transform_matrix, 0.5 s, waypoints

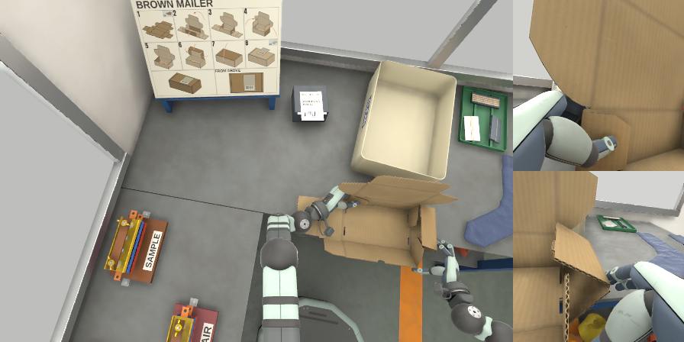R 461 -187 862, 42 51 -75, 82 -57 8, 81, tips 13 -20 98, 17 94 102, 4 98 100, -11 99 97. L 596 27 864, 12 -93 -34, -90 4 -42, 3, tips 14 -32 103, 18 -50 105, 4 -45 103, -11 -43 101. Base. Camera 304 302 1827, 32 6 -94, 17 -98 0
right matrix: 0.383 0.820 0.424 0.461 0.648 -0.566 0.510 -0.187 0.658 0.080 -0.749 0.862; gripper: 0.081; thumb: 0.013 -0.020 0.098; index: 0.017 0.094 0.102; middle: 0.004 0.098 0.100; ring: -0.011 0.099 0.097
left matrix: -0.408 -0.905 0.123 0.596 -0.360 0.036 -0.932 0.027 0.839 -0.424 -0.340 0.864; gripper: 0.003; thumb: 0.014 -0.032 0.103; index: 0.018 -0.050 0.105; middle: 0.004 -0.045 0.103; ring: -0.011 -0.043 0.101
base: 0.000 0.000 0.000

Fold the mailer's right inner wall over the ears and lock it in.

right matrix: 0.449 0.774 0.447 0.470 0.644 -0.627 0.439 -0.175 0.620 0.091 -0.779 0.871; gripper: 0.062; thumb: 0.014 0.008 0.105; index: 0.017 0.075 0.108; middle: 0.004 0.090 0.102; ring: -0.011 0.089 0.103
left matrix: -0.406 -0.906 0.120 0.595 -0.364 0.040 -0.930 0.027 0.838 -0.422 -0.346 0.860; gripper: 0.000; thumb: 0.009 -0.041 0.100; index: 0.017 -0.036 0.100; middle: 0.004 -0.041 0.101
